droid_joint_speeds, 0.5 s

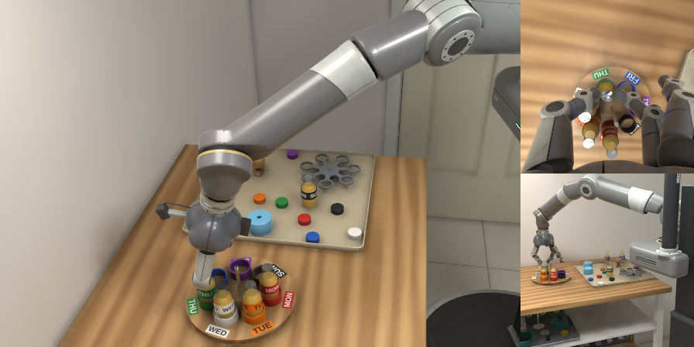R joints -34 67 -23 55 0 57 100, 800 261 101, 25 -8 -96, -14 -99 4, 23, tips 0 -25 176, 30 94 176, 0 22 178, -30 95 176. Torso joints 882. Camera 649 1055 864, 3 -82 -57, -100 2 -8

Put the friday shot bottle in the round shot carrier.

[0.04, -0.26, -0.03, 0.28, 0.00, -0.05, -0.08, 0.73, 0.000, -0.015, 0.000, 0.000, 0.059, -0.037, 0.000, 0.019, 0.000, 0.000, 0.057, -0.036, 0.000]
